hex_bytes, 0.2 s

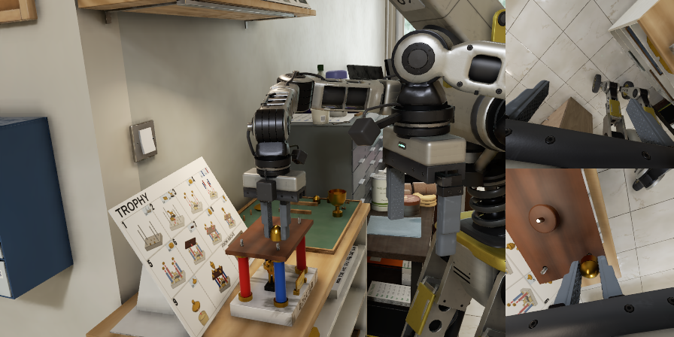R 25 346 828, 0 100 0, 89 0 -46, 24. L 196 230 542, 0 100 0, -18 0 98, 110. Base. Camera 535, -2 25 97, 100 6 0

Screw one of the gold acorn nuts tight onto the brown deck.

8097F688C800800800DCC800800800800800800000800800800
